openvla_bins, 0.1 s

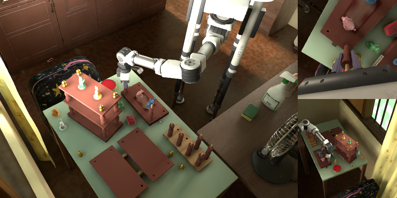R -133 -85 1550, -5 61 79, 3 79 -61, 24. Base. Camera 1276, 5 -61 -79

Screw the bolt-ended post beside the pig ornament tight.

128 128 128 126 155 163 0 128 128 128
